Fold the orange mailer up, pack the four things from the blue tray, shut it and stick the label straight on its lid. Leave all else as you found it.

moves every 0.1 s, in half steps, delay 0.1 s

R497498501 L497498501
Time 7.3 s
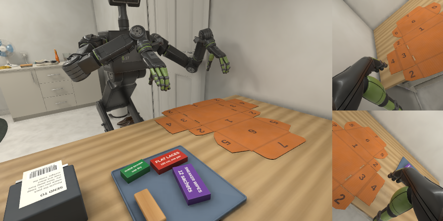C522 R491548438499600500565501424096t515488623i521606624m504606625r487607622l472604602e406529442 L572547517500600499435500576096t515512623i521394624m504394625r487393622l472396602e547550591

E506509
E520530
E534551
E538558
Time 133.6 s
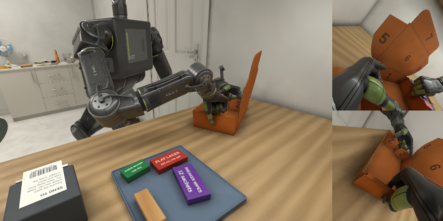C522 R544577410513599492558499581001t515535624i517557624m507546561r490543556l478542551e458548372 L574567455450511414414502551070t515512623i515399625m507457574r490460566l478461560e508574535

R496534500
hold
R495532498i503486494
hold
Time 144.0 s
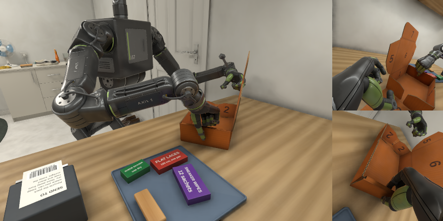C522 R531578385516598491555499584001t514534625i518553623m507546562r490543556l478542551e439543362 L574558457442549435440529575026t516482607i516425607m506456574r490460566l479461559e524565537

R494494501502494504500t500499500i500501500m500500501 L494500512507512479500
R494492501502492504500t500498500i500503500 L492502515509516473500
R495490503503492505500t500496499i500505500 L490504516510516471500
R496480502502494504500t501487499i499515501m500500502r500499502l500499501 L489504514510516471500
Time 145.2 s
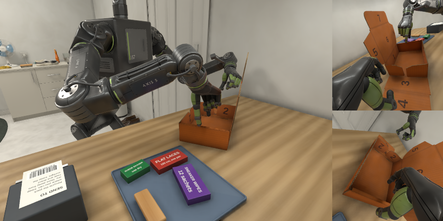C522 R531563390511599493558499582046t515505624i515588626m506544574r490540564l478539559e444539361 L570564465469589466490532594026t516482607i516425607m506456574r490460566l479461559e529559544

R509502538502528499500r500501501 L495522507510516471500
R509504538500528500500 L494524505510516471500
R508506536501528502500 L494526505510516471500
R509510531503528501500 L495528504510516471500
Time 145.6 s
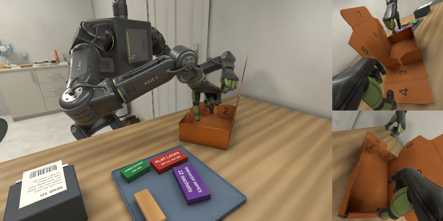C522 R533564398508599491574500567046t515505624i515588626m506544574r490540566l478540559e446541363 L570570467487596477508524597026t516482607i516425607m506456574r490460566l479461559e529558546

R507512528503528501500 L495530503510516471500
R506522526501520502500 L495530503507514474500
R505532524500510500500 L496534502506510479500
R503546516500504500500 L499540503505506487500
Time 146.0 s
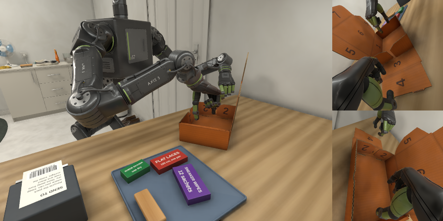C522 R535569404506599491584500554046t515505624i515588626m506544574r490540566l478540559e447546366 L570577468505599484523515596026t516482607i516425607m506456574r490460566l479461559e527559548

R499560507 L496544502
R499558503 L498532501
R498542501 L498512501
R498522501
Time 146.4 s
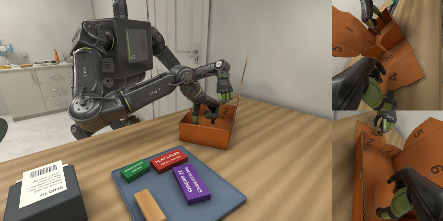C522 R535581406505599491585500553046t515505624i515588626m506544574r490540566l478540559e445550368 L570585468508599486525512596026t516482607i516425607m506456574r490460566l479461559e525561548

R498508501
hold
hold
hold
R498502501
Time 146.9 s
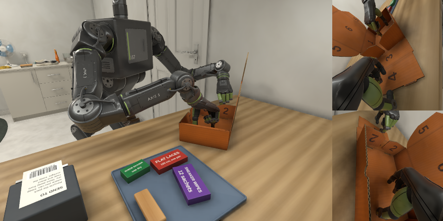C522 R535583406506599491585500553046t515505624i515588626m506544574r490540566l478540559e445550369 L570585468508599485525512596026t516482607i516425607m506456574r490460566l479461559e525561549

R498506501
R498510501
R498512501
R497516499
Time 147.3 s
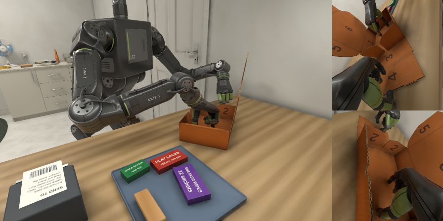C522 R535584406506599491585499553047t515504624i515588626m506544574r490540566l478540559e444551369 L570585468508599485525512596026t516482607i516425607m506456574r490460566l479461559e525561548

R496522497
R496524497
Rt501503501
Ri500501500 L501500497
Rt502504501
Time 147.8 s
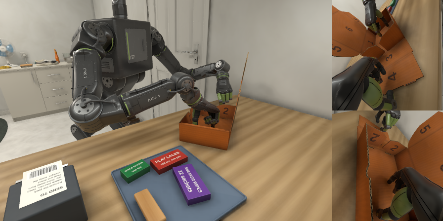C522 R536584406506599491585500553047t514503624i515587626m506544574r490540566l478540559e445551369 L570585468508599485525512596026t516482607i516425607m506456574r490460566l479461559e525561548

hold
R496526495i500499500 L499502498
R496530495t501507500i500494500m500500498r500500499l500500499 L499506498
R494534496t501509500i500493500m500500497r500500497l501500497 L501508497
Rt501509500 L502508499
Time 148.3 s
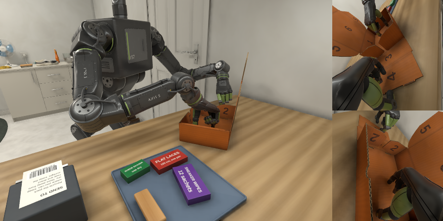C522 R536584406506599491585500553048t514502624i515586625m506544572r490540565l479540558e445551369 L570586468509599485525512596026t516482607i516425607m506456574r490460566l479461559e525561548

R495536494t502508501i501496500m500500497r500500497 L501510497
Rt502507501i501498500m500500497r500500497l500500498 L501510497
R495538494t502507501i501499500r499501498l500501498 L501508497
Rt502506501l500500499 L503508496
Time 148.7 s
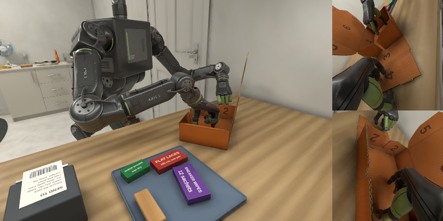C522 R536584406506599491585500553048t513502624i515586625m506544569r490541561l479540555e445551369 L570588468509599485525512596026t516481606i516425607m506456574r490460566l479461559e524561548

R492538493i500500501m500500501r500501501l500500501 L503500496
Rm500500502r500500502
Rl500500502
hold
hold
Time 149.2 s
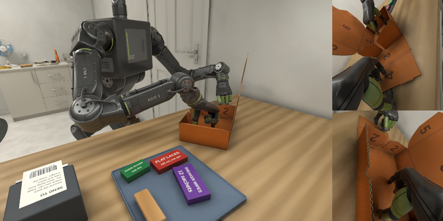C522 R536584406507599491585499553048t513502624i514586626m506544570r490541563l478540557e445551369 L570588468509599485525512596026t516481606i516425607m506456574r490460566l479461559e524561548

hold
Rt502507501i501498500
Rm500500499r500500499l501500499 L499500494
L498500492
L500500491
Rt502506501i501499500 L500500491
